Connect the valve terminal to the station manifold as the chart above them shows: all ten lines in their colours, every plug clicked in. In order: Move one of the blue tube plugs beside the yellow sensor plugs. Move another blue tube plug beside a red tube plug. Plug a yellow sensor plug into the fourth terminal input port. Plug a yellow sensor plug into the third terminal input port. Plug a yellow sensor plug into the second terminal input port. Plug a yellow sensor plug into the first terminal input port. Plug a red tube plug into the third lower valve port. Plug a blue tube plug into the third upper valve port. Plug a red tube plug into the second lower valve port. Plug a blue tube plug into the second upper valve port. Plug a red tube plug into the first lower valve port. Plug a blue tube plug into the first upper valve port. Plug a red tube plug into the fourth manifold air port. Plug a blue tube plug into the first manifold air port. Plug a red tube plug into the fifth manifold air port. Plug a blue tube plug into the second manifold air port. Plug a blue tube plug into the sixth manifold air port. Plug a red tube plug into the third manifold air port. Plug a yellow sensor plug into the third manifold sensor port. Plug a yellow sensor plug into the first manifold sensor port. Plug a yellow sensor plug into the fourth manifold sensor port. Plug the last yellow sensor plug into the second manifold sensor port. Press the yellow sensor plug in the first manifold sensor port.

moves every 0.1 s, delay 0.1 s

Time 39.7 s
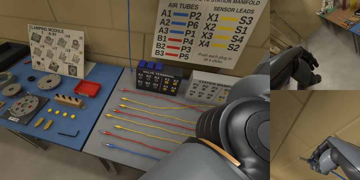C548 R492476398404509525526505596006t515535624i524556626m506559625r486543556e588520313 L362527196499600499599500485022t516472624i525434624m506434624r487460566e418543142 E465548

R493498475
R492498473500498500500
R492499473
R493499473500498500500
R493499472
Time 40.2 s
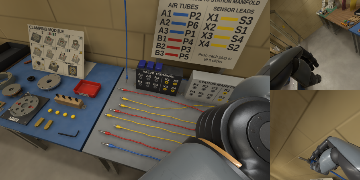C548 R488475384403509523523505597006t515535624i524556626m506559625r486543556e591520310 L362527196499600499599500485022t516472624i525434624m506434624r487460566e418543142 E465548

R493499472499498500500t505527489i499484493m500487494
R492498472
R492499473500498500500
R493499474t505526490i499485494m500488494
R494499477500498500500
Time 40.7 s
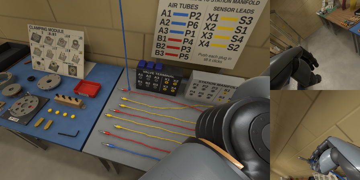C548 R484475369402508520520505598006t515535624i524556625m506559625r486543556e593521308 L362527196499600499599500485022t516472624i525434624m506434624r487460566e418543142 E465548

R495499480
R496499484
R496499487500499500500
R497499490
R497499493500499500500
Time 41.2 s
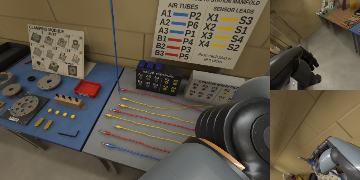C548 R481475360402508518519505598006t515535624i524556626m506559625r486543556e593520307 L362527196499600499599500485022t516472624i525434624m506434624r487460566e418543142 E465548

R499500496
hold
hold
hold
hold
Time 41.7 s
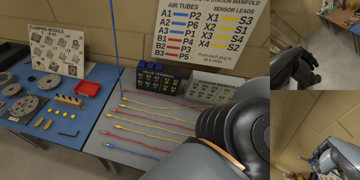C548 R481475359402508518518505598006t515535624i524556626m506559625r486543556e593520307 L362527196499600500599500485022t516472624i525434624m506434624r487460566e418543142 E465548

hold
B500500497
B500500488
B500500475
L500500501 B500500460
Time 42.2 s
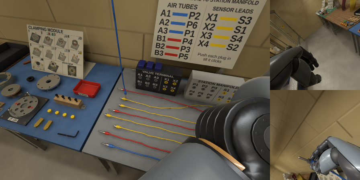C548 R481475359402509518518505598006t515535624i524556626m506559625r486543556e595520306 L362527196499600500599500485022t516472624i525434624m506434624r487460566e417543143 E465548

R502500501 L501500502 B500500449
L501499502 B500500440
R502500501 B500500433
L500500501 B500500427
R501499499 B500500423
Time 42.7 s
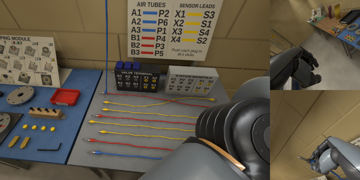C548 R481475359402508518518505598006t515535624i524556626m506559625r486543556e596521304 L362526196499600500599500485022t516472624i525434624m506434624r487460566e416543144 E465548

B500500422
B500500424
B500500427
R500500500 B500500433
B500500441
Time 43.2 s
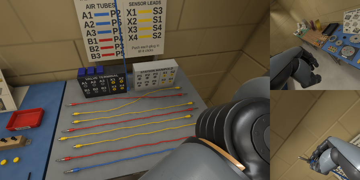C548 R481475359402508518518505598006t515535624i524556626m506559625r486543556e596521304 L362527197499600499599500485022t516472624i525434624m506434624r487460566e416543144 E465548

L500500499 B500500451
L500500498 B500500462
R499500499 B500500475
R498500499 B500500488
L500500498
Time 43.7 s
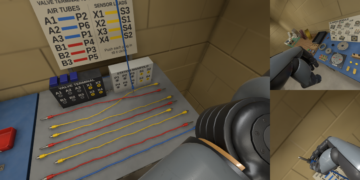C548 R481475359402508518518505598006t515535624i524556626m506559625r486543556e594520306 L362527196499600499599500485022t516472624i525434624m506434624r487460566e418543142 E465548

R498499499
hold
hold
hold
hold
